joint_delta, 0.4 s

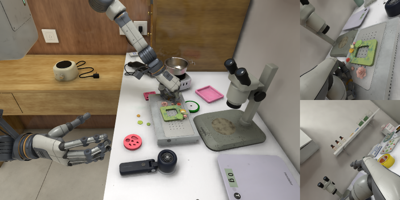R joints -43 40 -27 101 63 71 48, 276 -246 970, 89 45 7, 43 -88 18, 96, tips 15 -12 123, 21 106 124, 4 106 125, -13 107 122, -28 104 102. L joints 66 7 -134 42 56 -3 46, 550 47 787, 11 7 -99, -76 64 -4, 1, tips 18 -33 106, 20 -55 108, 6 -44 67, -10 -41 60, -21 -40 54. Torso joints 687. Camera 355 -574 1310, 13 76 -63, 99 -15 2

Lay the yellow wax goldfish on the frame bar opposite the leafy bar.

L512549586578429439498499t500499499i500503499m500500500r500500500l500500500
